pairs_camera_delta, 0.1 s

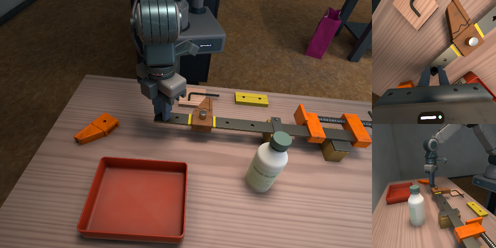R -59 -29 566, -5 67 74, 73 53 -43, 20. Camera 475, 5 -67 -74

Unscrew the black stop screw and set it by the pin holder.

position x=+0 y=+0 z=+0 rotation rx=-1.2 ry=+20.6 rz=+23.1
